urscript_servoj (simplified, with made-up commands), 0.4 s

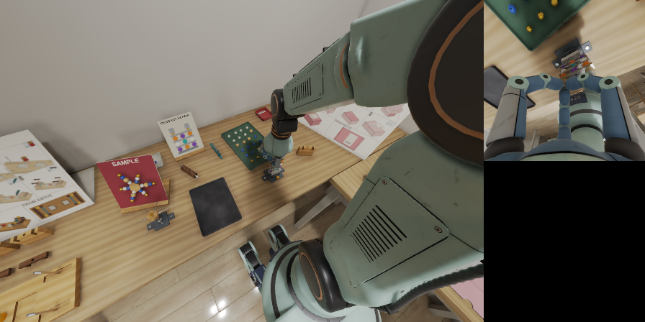R joints 16 -5 130 4 45 131, 291 -87 110, 0 0 -100, -86 -51 1, 7, tips 0 -11 132, 10 6 132, -10 6 132. Torso joints 166. Base. Head -28 55. Camera 44 176 605, 51 -27 -82, -47 -88 0
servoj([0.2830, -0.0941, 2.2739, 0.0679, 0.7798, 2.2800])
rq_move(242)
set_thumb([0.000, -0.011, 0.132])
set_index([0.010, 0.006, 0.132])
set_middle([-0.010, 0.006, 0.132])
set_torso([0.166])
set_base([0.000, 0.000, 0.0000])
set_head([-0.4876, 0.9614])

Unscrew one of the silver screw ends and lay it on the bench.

servoj([0.2836, -0.0905, 2.2731, 0.0673, 0.7788, 1.3682])
rq_move(255)
set_thumb([0.000, -0.003, 0.126])
set_index([-0.002, -0.001, 0.123])
set_middle([0.002, -0.001, 0.123])
